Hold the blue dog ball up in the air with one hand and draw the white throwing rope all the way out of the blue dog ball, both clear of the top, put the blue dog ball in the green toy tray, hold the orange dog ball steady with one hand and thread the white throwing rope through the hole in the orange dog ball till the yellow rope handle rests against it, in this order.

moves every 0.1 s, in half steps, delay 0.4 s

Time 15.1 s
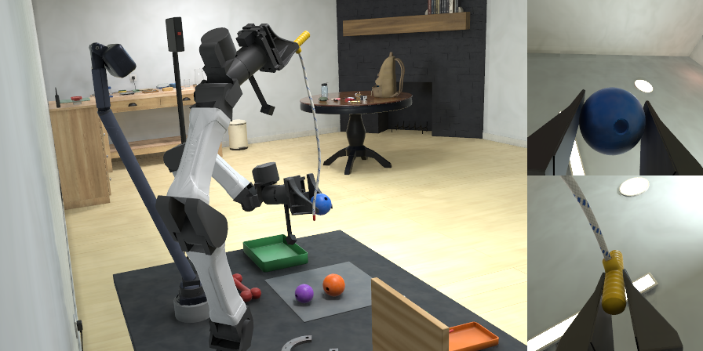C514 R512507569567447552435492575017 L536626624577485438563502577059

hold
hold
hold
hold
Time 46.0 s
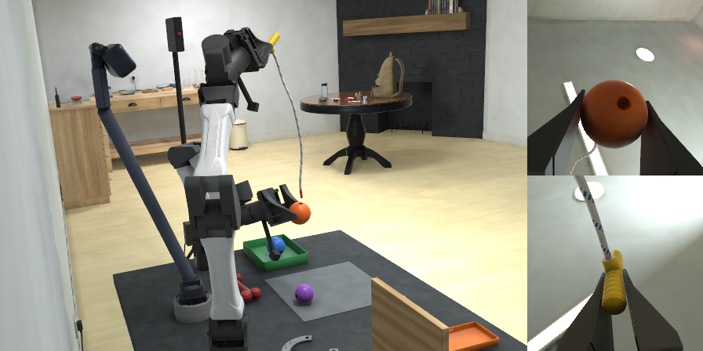C514 R499509602551444566421500561017 L521623612578465449556505582059

hold
hold
hold
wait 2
R498492486506498499500
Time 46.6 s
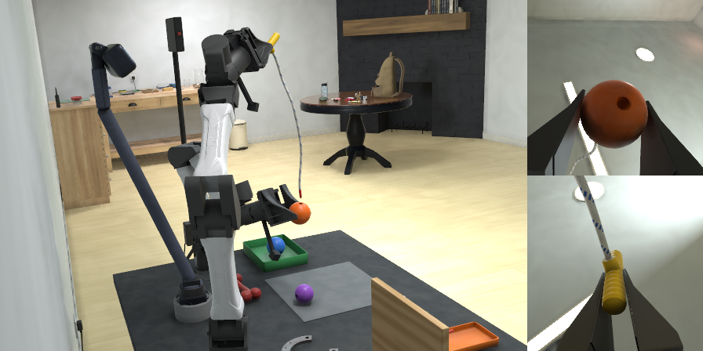C514 R499509602551444566421500561017 L521623612578465449556505582059

R498494488
R498498488506496499500
R498502488
R496506488
R498508486
R498510486
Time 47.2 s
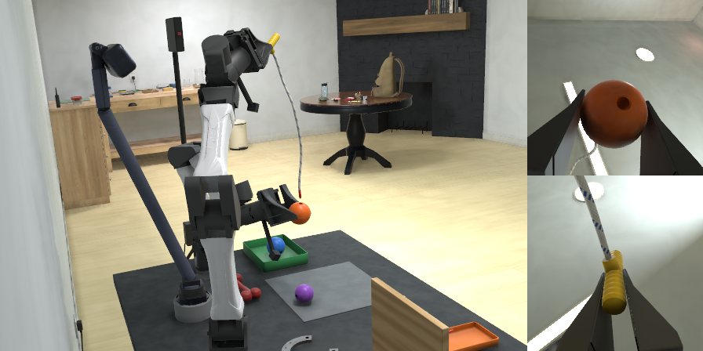C514 R500509602551444566421500561017 L521623612578465449556505582059

R500510486
R500514486
R504516485
R504518483
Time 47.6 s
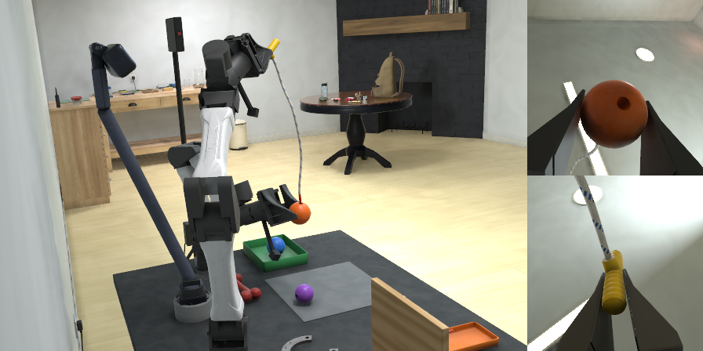C514 R499513602550445567421501561017 L521623612578465449556505582059

R503518481
R503514479
R503510479
R501502480
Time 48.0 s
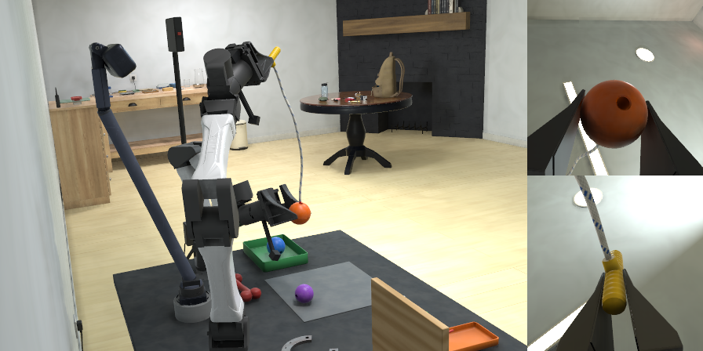C514 R500518602550446567421501561017 L521623612578465449556505582059

R497496482
R496492486
hold
hold
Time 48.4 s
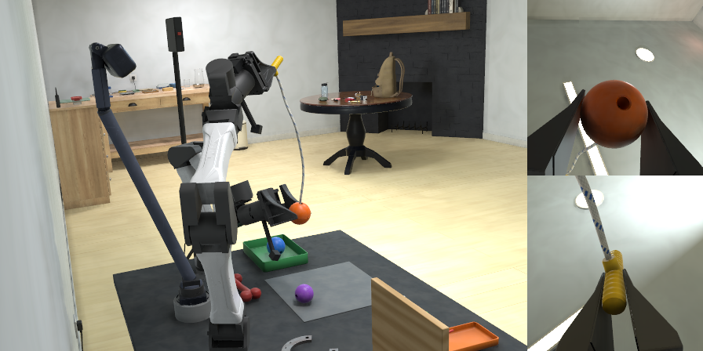C514 R501522602551446567421501561017 L521623612578465449556505582059

hold
R502498488507500503500 L494466503491500491500
R506510487505502505500 L494450503484500488500
R511532492499502510500 L494446503
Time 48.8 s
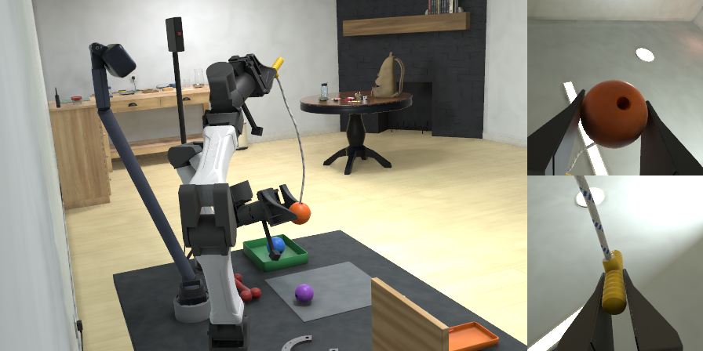C514 R501523601551445566421500561017 L521623612578465449556505582059

R516552498494502515500
R520572501493504519500 L498452502488500490500
R527586502491504521500 L502460502491502493500
R531596508487502524500 L507458505493502493500
R537594517488498526500 L513450508493504493500
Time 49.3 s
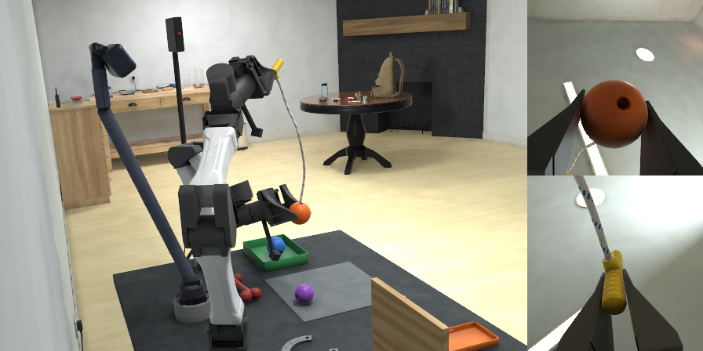C514 R501524601551445566420500561017 L521623612578465449556506582059

R547584532488498528500 L521438517493506493500
R555576549486496530500 L526426525493508493500
R564568564486496530500 L533414530495512495500
R570566577484494531500 L537410533495514495500
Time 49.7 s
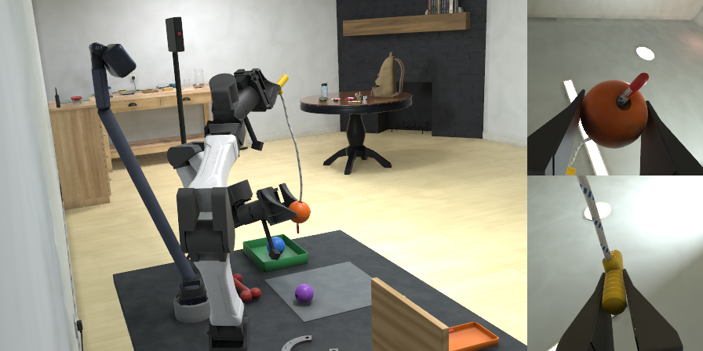C514 R504535602555453568421497562017 L521622612578464449556506582059

R573558572484494531500 L541410531498518498500
R571548561486494530500 L540418529498520500500
R568540555488494530500 L544432524501522504500
R566538555490494530500 L548440523501522506500
